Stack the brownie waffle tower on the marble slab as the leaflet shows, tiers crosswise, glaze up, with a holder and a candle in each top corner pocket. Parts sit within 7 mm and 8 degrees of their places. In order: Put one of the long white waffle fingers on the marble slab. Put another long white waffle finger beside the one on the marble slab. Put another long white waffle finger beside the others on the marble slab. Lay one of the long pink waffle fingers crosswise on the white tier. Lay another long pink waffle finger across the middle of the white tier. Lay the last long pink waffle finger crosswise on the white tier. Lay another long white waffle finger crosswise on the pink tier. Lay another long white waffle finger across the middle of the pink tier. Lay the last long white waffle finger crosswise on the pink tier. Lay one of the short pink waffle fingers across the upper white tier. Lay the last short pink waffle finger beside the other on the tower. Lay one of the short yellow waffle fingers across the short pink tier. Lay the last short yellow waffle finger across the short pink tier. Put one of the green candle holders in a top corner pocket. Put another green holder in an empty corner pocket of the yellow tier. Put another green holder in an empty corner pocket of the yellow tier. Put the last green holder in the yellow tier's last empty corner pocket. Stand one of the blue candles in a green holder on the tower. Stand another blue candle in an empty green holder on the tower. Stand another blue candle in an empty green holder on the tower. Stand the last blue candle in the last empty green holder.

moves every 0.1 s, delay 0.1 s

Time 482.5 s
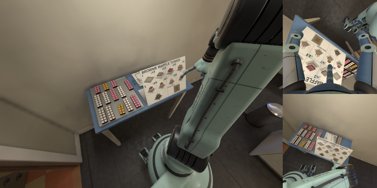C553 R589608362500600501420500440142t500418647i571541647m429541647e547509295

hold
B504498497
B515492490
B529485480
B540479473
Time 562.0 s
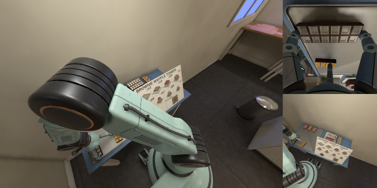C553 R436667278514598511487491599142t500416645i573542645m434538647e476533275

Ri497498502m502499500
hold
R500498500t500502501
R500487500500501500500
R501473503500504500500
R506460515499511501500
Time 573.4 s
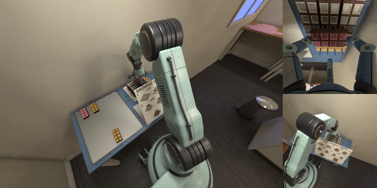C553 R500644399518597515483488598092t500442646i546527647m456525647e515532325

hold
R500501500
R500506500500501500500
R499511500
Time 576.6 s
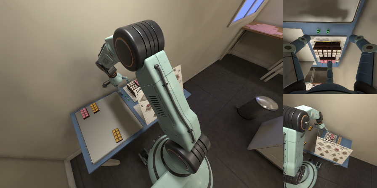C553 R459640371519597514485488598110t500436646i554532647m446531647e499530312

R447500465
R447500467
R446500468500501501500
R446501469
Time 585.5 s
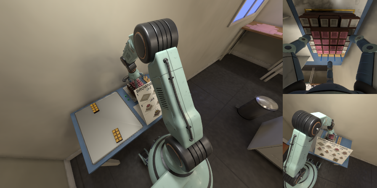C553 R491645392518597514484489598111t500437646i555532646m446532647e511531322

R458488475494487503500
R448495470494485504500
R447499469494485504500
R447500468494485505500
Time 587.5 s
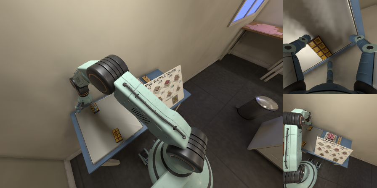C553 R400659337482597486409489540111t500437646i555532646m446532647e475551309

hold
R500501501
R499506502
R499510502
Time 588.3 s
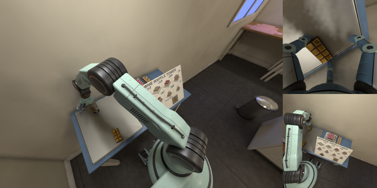C553 R400665338482597486409488540111t500437646i555532646m446532647e473555310

hold
hold
Rm499500500
Rt500509500i491495500m504497500
Rt500508500
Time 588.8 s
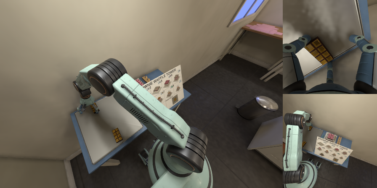C553 R400666338481597486409488540110t500437646i555532646m446532647e473556310

Rt500504500i496497500m504497500
Rt500496500i500499500m501499500
Rt500497500i499499500m502498500
Rt500500501i498499500m503498500
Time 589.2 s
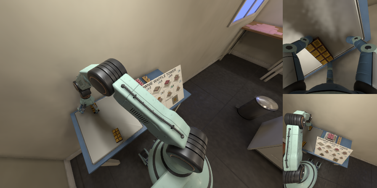C553 R400666338481597486409488540100t500440646i548528647m449530646e473556310

Rt500502500i497499500m504498500
Rt500503500i497499500
Rt500503500i497499500m503498500
Rt500503500i498499500m503497500
hold
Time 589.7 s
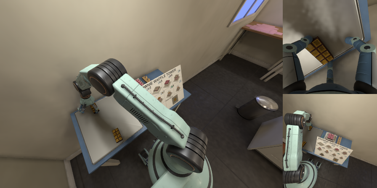C553 R400666338481597486409488540096t500441647i545526646m451529646e473556310

R500493500
R500480500
R507466500500499500500
R519455499500497500500
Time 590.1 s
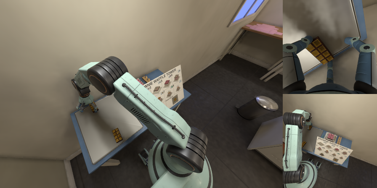C553 R400660338481597486409488540094t500442647i544526647m452529646e474553309

R532455500500495499500
R545462502501493499500
R553473504501491499500
R557481507501488498500
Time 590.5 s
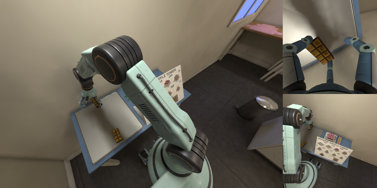C553 R416642338482597486406487532094t500442647i544526646m452528646e486537306

R559488512501486498500
R559494517501484498500
R556498522501481498500
R554500529502478497500
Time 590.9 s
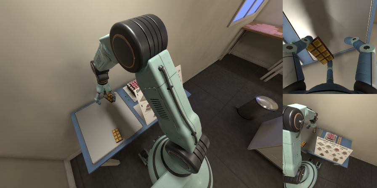C553 R441638345487598485401488510094t500442647i544526647m452528646e500526306

R550501535502476497500
R547500540501474498500
R543500543500472498500t500504500i498499500m502497500
R540501545500470498500
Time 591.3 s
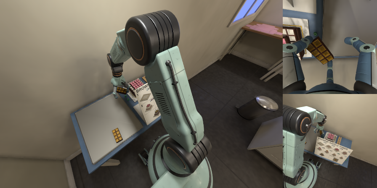C553 R463637360495598483404490473093t500442647i544526647m452528646e507525311

R538501545500468498500t500503500
R536501542499469498500
R535501539498469498500
R534502536497468498500
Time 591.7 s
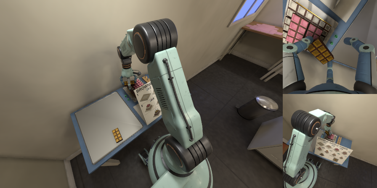C553 R479637379505598482427491432091t500443647i543525647m452528646e510531322

R529503529497472499500
R521506520498479499500
R513506511499487499500
R505504504
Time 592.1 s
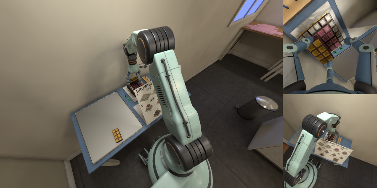C553 R491639390513597481457488411091t500444647i542525647m452527646e512538330

R501501501500499500500
hold
hold
R500506499500499500500
R500511499500498500500
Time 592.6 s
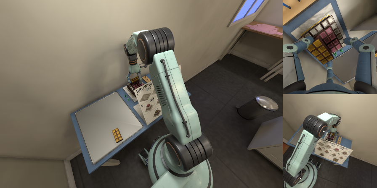C553 R491640391514597481459488410091t500444647i542525647m452527646e512539331

R500510500
R500506500
R500502500501500500500
hold
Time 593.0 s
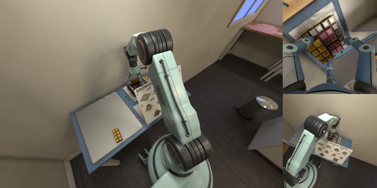C553 R491644390514597481461488409091t500444647i542525647m452527646e511541331

hold
R500500500
Rt500501500m502499500
Rm501500500
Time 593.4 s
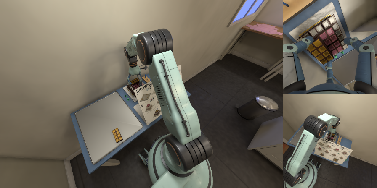C553 R491644390514597482461489409091t500444647i542525647m452527646e511540331

Rt500499500i501501500m499501500
Rt500497500i503502500m497501500
Rt500494500i505503500m495502500
Rt500491500i512506500m492504500
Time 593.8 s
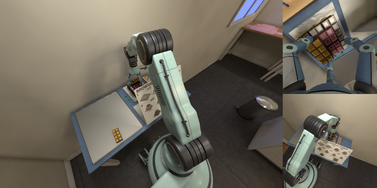C553 R491644390514597482461489409095t500442647i544526647m451528646e511540331

Rt500495500m495503500
Rt500499500
hold
hold
hold
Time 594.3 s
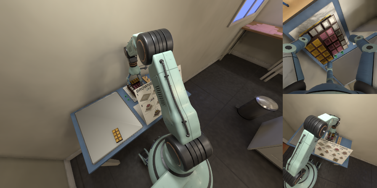C553 R491644390514597482461489409111t500437647i555531647m445531646e511540331

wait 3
R499488499500498500500
R496476494500495500500
R485479476500489501500
R474487458501482502500
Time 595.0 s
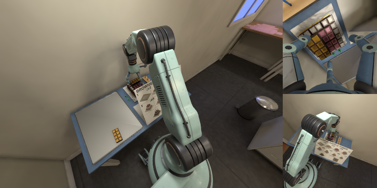C553 R490637388515597483466489407111t500437647i555531647m445531646e512538329

R469494450501479502500
R469498447501478502500
R471500447501479502500
R473500446500479502500
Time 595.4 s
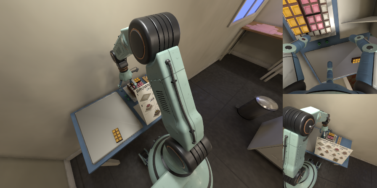C553 R477635366516598490497490400111t500437647i555531647m445531646e508527315

R477500444500478501500
R481500442500478500500
R486500440500479500500
R490501440500479500500
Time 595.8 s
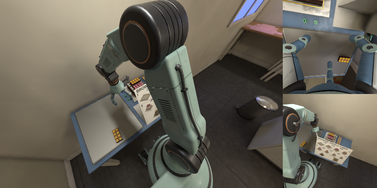C553 R467635341518598497530492405111t500437647i555531647m445531646e507519301

R494503440500478500500
R497508440500478499500
R500515442499479499500
R501522446499479498500
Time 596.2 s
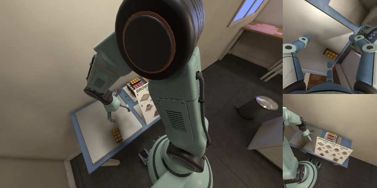C553 R465638315519598505560492420111t500437647i555531647m445531646e508514288

R502533452499479498500
R502541461499480498500
R501539476499484498500
R501531490499488498500
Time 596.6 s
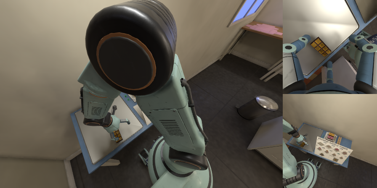C553 R466653296520597511581490443111t500437647i555531647m445532646e500516283

R501517497
R500505499
R500500500500500501500
hold
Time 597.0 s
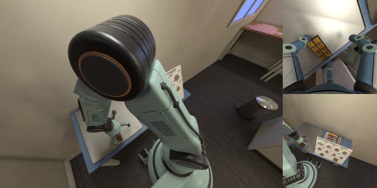C553 R466659294520597512585488449111t500437647i555531647m445532646e493521283

hold
R500507499
R499513499
R499514499
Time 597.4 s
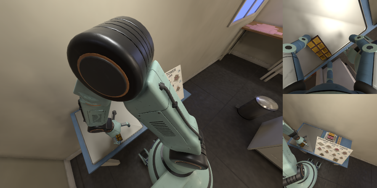C553 R466661294520597512585488449111t500437647i555531647m445532646e492521283

R500512500
R500509500
R500507500
hold
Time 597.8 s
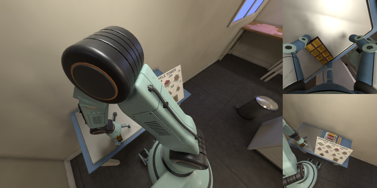C553 R466666294520597512585488449111t500437647i555531647m445532646e488524284

hold
hold
Rt500508500i491495500m505497500
hold
Ri496498500m505497500
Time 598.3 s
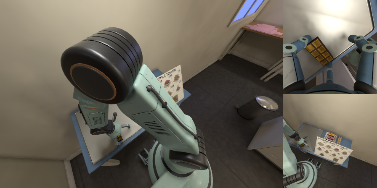C553 R466666294520597512585489449103t500441647i551529647m447530646e487525284

Rt500497500i499500500m501499500
Rt500498500i499500500m503498500
Ri498499500
Rt500502500i497498500m504498500
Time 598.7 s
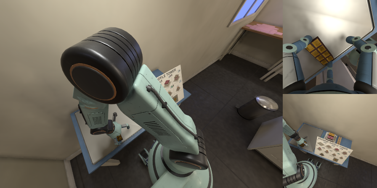C553 R466666294520597512585489449099t500440647i548528647m450529646e487525284

Rt500503500
Ri498499500m503498500
Rt500503500i498499500m503497500
hold
R500493500
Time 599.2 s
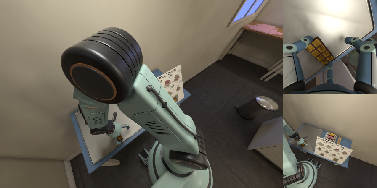C553 R466666294520597512585489449095t500441647i545526647m452529646e487525284

R500481500500501500500
R500467506500507501500
R499455515500515502500
R498453528500520502500
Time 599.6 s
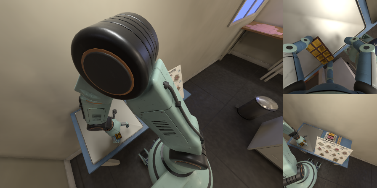C553 R466656296519598510581490443094t500442647i544526647m452529646e494520284

R498459540499522502500
R498468549499523502500
R498476554500522501500
R500483557500522500500
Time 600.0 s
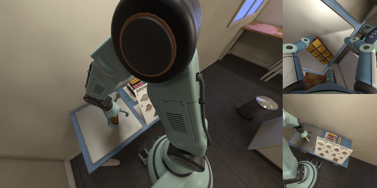C553 R465639314518598502558492419094t500442647i544526647m452528646e508514287

R502489558500522500500
R506494559500522500500
R512498558500522500500
R520500556500522500500
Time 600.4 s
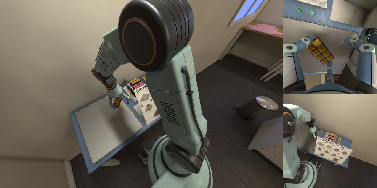C553 R467634339517598495528490405093t500442647i544526647m452528646e508517297

R527500553500522499500
R533500549500522498500
R538501545500522498500t500504500i499499500m502497500
R542501543500522498500
